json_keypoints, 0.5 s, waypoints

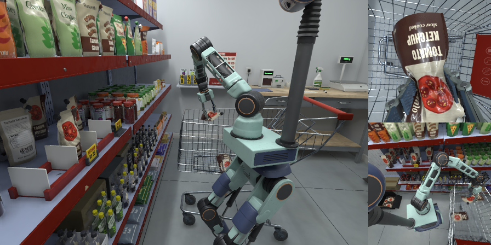R -3 -523 902, -34 -3 -94, -94 -8 34, 56. Base. Camera 546 798 1317, -24 -92 -32, -97 25 2
{"arm": {"points": [37.2, -520.2, 1015.1, 32.3, -520.6, 889.3, -38.9, -526.4, 915.1]}, "base": [0.0, 0.0, 0.000]}

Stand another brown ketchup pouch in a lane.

{"arm": {"points": [127.2, -458.2, 1106.1, 102.0, -451.8, 983.3, 43.2, -481.6, 1015.8]}}
